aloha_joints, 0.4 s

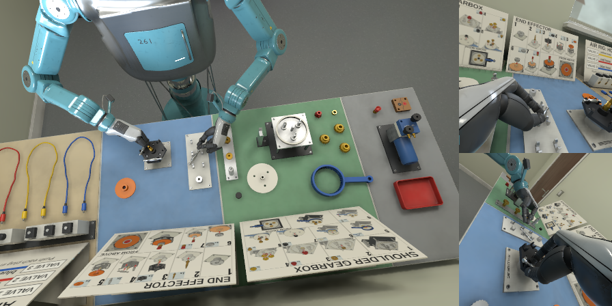R joints 25 47 -34 126 54 -55 -7, 425 -131 888, 16 16 -97, 55 81 23, 1, tips 15 35 124, 16 58 126, 7 44 67. L joints 18 36 -36 114 37 -36 65, 469 68 873, 5 -81 -58, -100 -7 0, 0, tips 15 -37 124, 18 -49 125, 6 -44 68. Torso joints 301. Base. Camera 817 157 1734, -33 1 -94, 17 98 -5
[0.317, 0.625, -0.620, 1.984, 0.649, -0.633, 1.137, 0.00, 0.015, -0.037, 0.124, 0.018, -0.049, 0.125, 0.006, -0.044, 0.068, 0.436, 0.820, -0.596, 2.192, 0.939, -0.964, -0.123, 0.01, 0.015, 0.035, 0.124, 0.016, 0.058, 0.126, 0.007, 0.044, 0.067, 0.301, 0.000, 0.000, 0.000]

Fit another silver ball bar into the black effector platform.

[0.318, 0.625, -0.620, 1.983, 0.649, -0.632, 1.137, 0.00, 0.015, -0.041, 0.123, 0.018, -0.051, 0.125, 0.006, -0.044, 0.069, 0.427, 0.816, -0.597, 2.189, 0.923, -0.958, -0.118, 0.00, 0.015, 0.037, 0.124, 0.016, 0.056, 0.126, 0.007, 0.044, 0.068, 0.301, 0.000, 0.000, 0.000]
